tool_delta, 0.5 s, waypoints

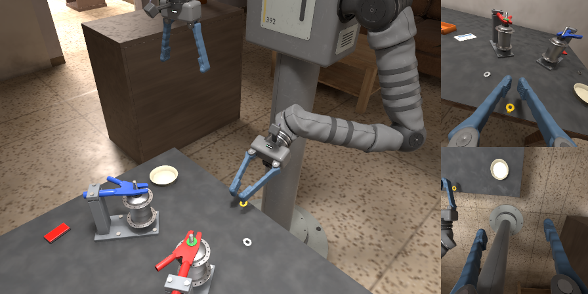R -101 377 889, 0 100 0, -84 0 55, 124. L 45 601 605, -61 39 -69, -76 -2 65, 14. Camera 1440, 0 60 80, 100 0 0

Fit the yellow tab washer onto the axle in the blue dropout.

R500500500500500500500 L493502501487557504500
